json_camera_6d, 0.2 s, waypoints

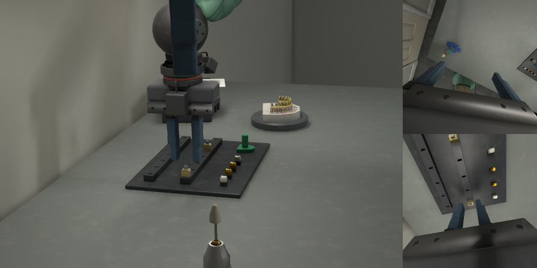R -25 32 1123, 4 95 31, 96 5 -28, 27. L -15 -81 632, 4 95 31, -1 -31 95, 110. Base. Camera 437, -4 -95 -31
{"right": {"position": [-0.025, 0.032, 1.123], "rotation": [0.282, -0.311, 0.908, 0.959, 0.055, -0.279], "gripper": 0.027}, "left": {"position": [-0.015, -0.081, 0.632], "rotation": [-0.999, 0.039, -0.001, -0.013, -0.308, 0.951], "gripper": 0.110}, "base": [0.000, 0.000, 0.000]}

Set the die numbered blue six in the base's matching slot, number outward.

{"right": {"position": [-0.024, 0.042, 1.127], "rotation": [0.282, -0.310, 0.908, 0.959, 0.061, -0.277], "gripper": 0.022}, "left": {"position": [-0.015, -0.081, 0.633], "rotation": [-0.999, 0.039, -0.001, -0.013, -0.308, 0.951], "gripper": 0.110}, "base": [0.000, 0.000, 0.000]}
